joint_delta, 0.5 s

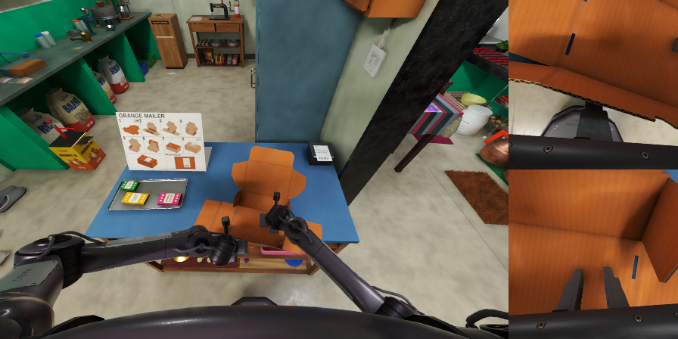R joints 6 16 -39 88 -10 -68 51, 465 -77 817, 32 0 -95, -1 -100 0, 25. L joints 38 39 -91 103 -28 -52 119, 368 65 824, 34 -14 -93, -1 -99 14, 0. Torso joints 872. Base. Head 0 50. Camera 130 -1 1578, 64 0 -77, 0 -100 0

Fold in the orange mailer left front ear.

R499498501491496505498501 L552446596420299547536501 B500500500
